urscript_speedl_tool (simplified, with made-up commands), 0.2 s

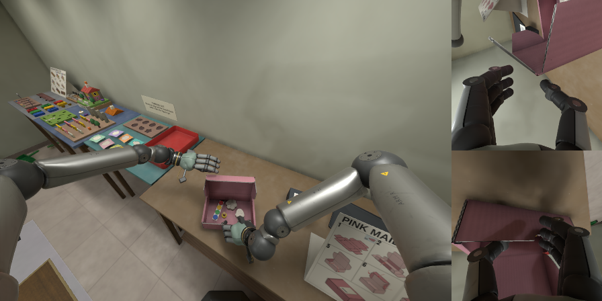R 35 670 270, -29 79 54, -92 -7 -39, 45, tips 0 -32 145, 23 30 146, 0 30 147, -23 29 146. L -52 500 446, 94 34 -3, -30 87 39, 46, tips 0 33 145, 23 -31 146, 0 -31 146, -23 -31 146. Base. Head 0 41. Camera 732, 0 66 75, 100 0 0

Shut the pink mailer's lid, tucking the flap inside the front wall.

right: speedl(in_tool([-0.010, 0.002, -0.011, 0.00, 0.00, 0.00]), a=5)
right: rq_move(168)
right: set_thumb([0.000, 0.000, 0.000])
right: set_index([0.000, 0.000, 0.000])
right: set_middle([0.000, 0.000, 0.000])
right: set_ring([0.000, 0.000, 0.000])
left: speedl(in_tool([0.000, 0.000, 0.000, 0.00, 0.00, 0.00]), a=5)
left: rq_move(161)
left: set_thumb([0.000, 0.000, 0.000])
left: set_index([0.000, 0.000, 0.000])
left: set_middle([0.000, 0.000, 0.000])
left: set_ring([0.000, 0.000, 0.000])
set_base([0.000, 0.000, 0.00])
set_head([0.00, 0.00])
